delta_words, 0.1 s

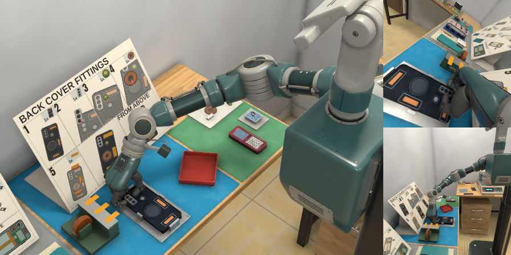R -180 1274 1006, 12 99 -7, -71 3 -71, 12, tips 17 27 107, 18 65 107, 6 44 64, -10 42 57, -22 41 52. Base. Camera 1294, -1 70 71, 100 1 0

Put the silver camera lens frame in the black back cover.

R right 0t500500500i499501500m500499505r500500502l500500502 B500500500
